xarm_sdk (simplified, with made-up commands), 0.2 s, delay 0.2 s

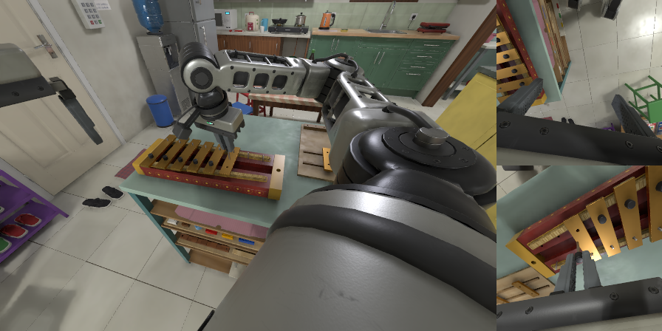R 367 -309 147, 5 -26 -96, 98 21 0, 12. L 428 -20 274, 0 0 -100, 0 100 0, 110. Base. Head -51 44. Camera 92 -63 429, 45 -55 -70, -77 -63 0
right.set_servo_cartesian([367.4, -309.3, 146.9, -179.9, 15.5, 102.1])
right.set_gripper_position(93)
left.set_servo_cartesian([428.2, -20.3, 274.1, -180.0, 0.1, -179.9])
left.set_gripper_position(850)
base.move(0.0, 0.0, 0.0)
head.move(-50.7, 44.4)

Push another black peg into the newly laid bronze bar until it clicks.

right.set_servo_cartesian([370.3, -304.0, 133.8, -180.2, 15.2, 102.0])
right.set_gripper_position(0)
left.set_servo_cartesian([427.9, -20.5, 274.6, -180.0, 0.0, -179.9])
